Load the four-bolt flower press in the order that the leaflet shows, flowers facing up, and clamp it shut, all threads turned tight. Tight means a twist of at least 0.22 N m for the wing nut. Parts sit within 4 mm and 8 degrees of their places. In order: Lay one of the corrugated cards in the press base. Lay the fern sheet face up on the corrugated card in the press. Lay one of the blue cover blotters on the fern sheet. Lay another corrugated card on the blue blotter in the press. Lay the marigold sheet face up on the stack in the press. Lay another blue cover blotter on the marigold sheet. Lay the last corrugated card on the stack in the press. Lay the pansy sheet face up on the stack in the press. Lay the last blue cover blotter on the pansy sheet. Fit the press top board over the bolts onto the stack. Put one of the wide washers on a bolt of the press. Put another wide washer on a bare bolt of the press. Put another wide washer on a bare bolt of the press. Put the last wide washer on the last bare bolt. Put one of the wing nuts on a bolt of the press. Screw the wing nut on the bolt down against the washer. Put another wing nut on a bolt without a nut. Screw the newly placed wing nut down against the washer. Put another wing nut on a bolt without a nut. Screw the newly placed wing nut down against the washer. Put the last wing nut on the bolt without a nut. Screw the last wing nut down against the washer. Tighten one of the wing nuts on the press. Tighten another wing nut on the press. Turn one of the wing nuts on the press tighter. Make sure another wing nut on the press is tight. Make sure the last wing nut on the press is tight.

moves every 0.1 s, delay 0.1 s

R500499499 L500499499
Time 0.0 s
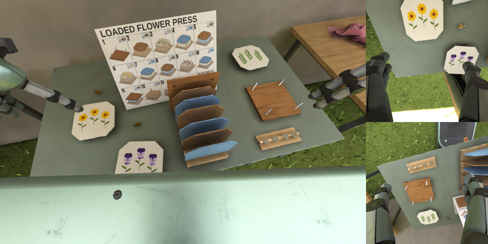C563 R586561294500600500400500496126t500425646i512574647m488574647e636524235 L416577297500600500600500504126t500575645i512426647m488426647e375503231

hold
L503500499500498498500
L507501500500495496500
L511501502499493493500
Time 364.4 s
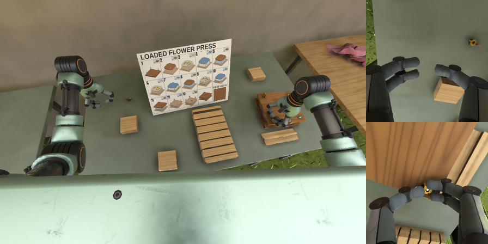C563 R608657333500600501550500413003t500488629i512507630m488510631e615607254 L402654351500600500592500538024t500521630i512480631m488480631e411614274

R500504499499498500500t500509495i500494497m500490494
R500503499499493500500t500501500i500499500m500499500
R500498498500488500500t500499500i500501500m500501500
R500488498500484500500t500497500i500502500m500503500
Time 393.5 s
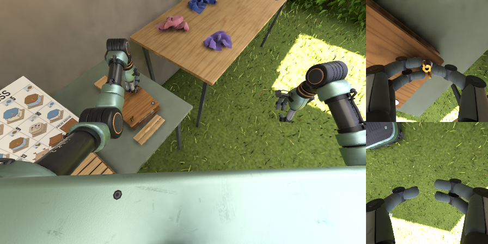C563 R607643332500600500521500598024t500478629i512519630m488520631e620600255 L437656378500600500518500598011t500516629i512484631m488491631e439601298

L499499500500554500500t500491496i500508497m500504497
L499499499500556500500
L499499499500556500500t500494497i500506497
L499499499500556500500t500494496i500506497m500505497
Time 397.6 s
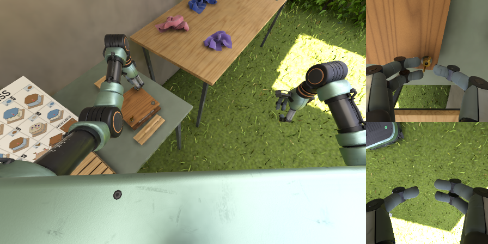C563 R607643332500600500521500598024t500478629i512519630m488520631e620600255 L437652378500600500423500564017t500519629i512482631m488487629e439601298

L500499499500448500500
L500499499501446500500
L499500499501446500500t500499500
L499500499500447499500
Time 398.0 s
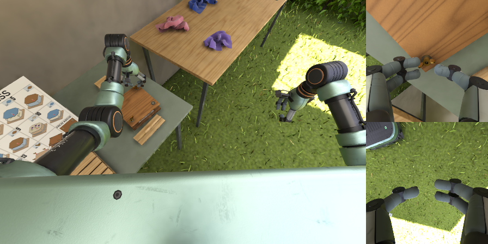C563 R607643332500600500521500598024t500478629i512519630m488520631e620600255 L438652378500600500402500479022t500520629i512481631m488482631e440601298

L499499499500447499500
L499499499500447500500
L499499498500448500500
L500498498500447500500
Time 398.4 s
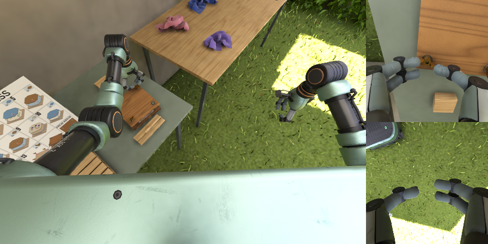C563 R607643332500600500521500598024t500478629i512519630m488520631e620600255 L437652378500600500446500416021t500519629i512481631m488481631e439601298

L499499498500446500500
L499499499500447500500
L499499499500447500500
L499499499500448500500
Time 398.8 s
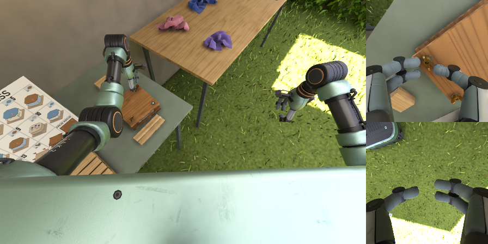C563 R607643332500600500521500598024t500478629i512519630m488520631e620600255 L437652378500600500513500401021t500519629i512481631m488481631e439601298

L499501499500450500500
L499507499501465500500
L500513499501483500500
L500510498500495500500
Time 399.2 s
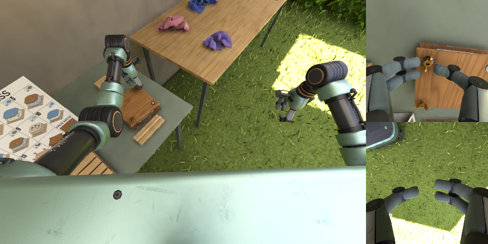C563 R607643332500600500521500598024t500478629i512519630m488520631e620600255 L437653378500600500579500438021t500519629i512481631m488481631e439601298

L499503499
hold
hold
Lt500496500i500504500m500504500
L499499499500501500500t500495500i500505500m500505500
